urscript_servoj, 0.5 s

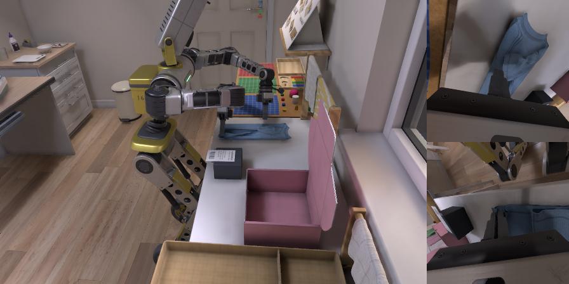R joints 82 -24 -111 85 -83 107 -71, 235 51 27, 0 -60 -80, -3 80 -60, 3. L joints 70 57 -81 103 96 -68 56, 433 179 49, 0 -42 -91, 25 -88 41, 0. Torso joints 334. Base. Camera 442 -1194 810, -17 82 -55, 99 16 -6
servoj([1.4389, -0.4102, -1.9334, 1.4795, -1.4420, 1.8609, -1.2472]) # right
rq_move(248) # right
servoj([1.2160, 0.9870, -1.4074, 1.7953, 1.6781, -1.1802, 0.9779]) # left
rq_move(255) # left
set_torso([0.334])
set_base([0.000, 0.000, 0.0000])

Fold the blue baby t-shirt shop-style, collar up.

servoj([1.4388, -0.4109, -1.9338, 1.4786, -1.4416, 1.8619, -1.2475]) # right
rq_move(255) # right
servoj([1.2458, 1.0565, -1.3547, 1.8618, 1.7429, -1.2269, 0.8954]) # left
set_base([0.000, 0.000, 0.0001])
